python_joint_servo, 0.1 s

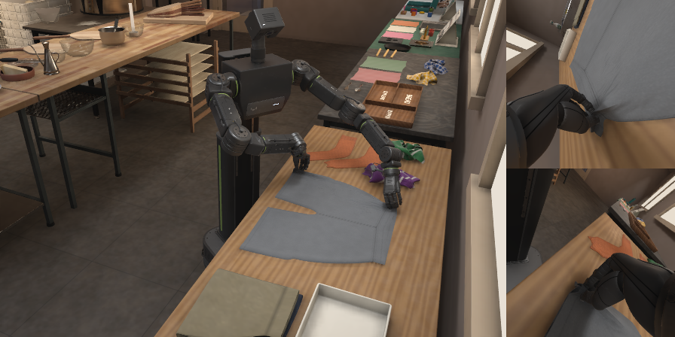R joints 71 18 -105 107 90 -46 -44, 293 74 840, 0 0 -100, -58 82 0, 0, tips 12 26 104, 18 38 104, 3 40 106, -11 38 102, -24 40 92. L joints 63 26 -71 40 92 -37 -62, 711 227 835, 30 17 -94, -57 82 -3, 0, tips 15 -38 103, 17 -53 104, 2 -42 106, -11 -43 102, -23 -45 92. Torso joints 745. Base. Camera 1673 -1028 1836, -74 46 -49, 52 85 1
right.servo_j([1.231, 0.322, -1.831, 1.873, 1.575, -0.805, -0.760])
right.gripper.move(0.000)
right.move_thumb(0.012, 0.026, 0.104)
right.move_index(0.018, 0.038, 0.104)
right.move_middle(0.003, 0.040, 0.106)
right.move_ring(-0.011, 0.038, 0.102)
right.move_little(-0.024, 0.040, 0.092)
left.servo_j([1.107, 0.451, -1.244, 0.698, 1.604, -0.639, -1.089])
left.gripper.move(0.000)
left.move_thumb(0.015, -0.038, 0.103)
left.move_index(0.017, -0.053, 0.104)
left.move_middle(0.002, -0.042, 0.106)
left.move_ring(-0.011, -0.043, 0.102)
left.move_little(-0.023, -0.045, 0.092)
torso.move(0.745)
base.move(0.000, 0.000, 0.000)

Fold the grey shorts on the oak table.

right.servo_j([1.275, 0.367, -1.795, 1.925, 1.623, -0.845, -0.762])
right.move_thumb(0.017, 0.059, 0.089)
right.move_index(0.015, 0.021, 0.095)
right.move_middle(0.004, 0.029, 0.100)
right.move_ring(-0.010, 0.038, 0.102)
right.move_little(-0.023, 0.040, 0.092)
left.servo_j([1.134, 0.491, -1.303, 0.802, 1.504, -0.619, -0.941])
left.move_thumb(0.017, -0.065, 0.087)
left.move_index(0.017, -0.041, 0.100)
left.move_middle(0.004, -0.031, 0.100)
